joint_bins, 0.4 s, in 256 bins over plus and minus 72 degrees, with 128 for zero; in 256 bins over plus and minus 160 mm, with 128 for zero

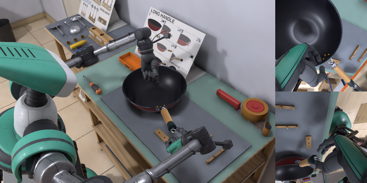R joints -23 121 39 88 151 -82 125, 551 -240 169, 17 93 -32, -42 -22 -88, 24, tips 15 28 124, 23 66 126, 6 67 125, -10 41 65, -22 39 59. L joints 95 31 -51 81 96 -98 123, 599 39 186, -18 -91 -37, -19 -34 92, 5, tips 18 -32 107, 18 -62 108, 6 -44 74, -10 -41 66, -21 -39 60. Torso joints 108. Base. Camera 262 -769 952, 21 70 -68, 93 -36 -8

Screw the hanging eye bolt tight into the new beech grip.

147 96 126 160 85 160 95 64 128 128 128 128 128 128 128 128 128 128 127 128 128 128 128 128 128 128 128 128 128 128 13 128 128 128 128 128 128 128 128 128 128 128 128 128 128 128 128 128 128 128
